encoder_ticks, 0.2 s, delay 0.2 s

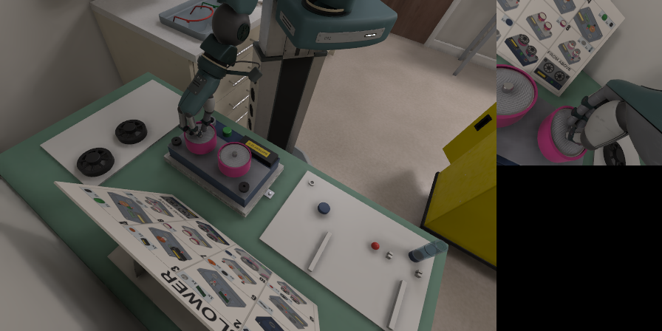R joints 61 33 131 -20 -1, 298 -402 131, -1 -1 -100, 50 -87 0, 4, tips 16 36 124, 24 54 125, 6 56 125. Torso joints 738. Base. Camera 716 -421 563, -54 20 -81, 26 96 6
2744,2419,3533,1818,2034,4,16,36,124,24,54,125,6,56,125,738,0,0,2048

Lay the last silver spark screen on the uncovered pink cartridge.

2743,2419,3533,1818,2034,21,16,28,124,25,65,125,6,65,126,738,0,0,2048
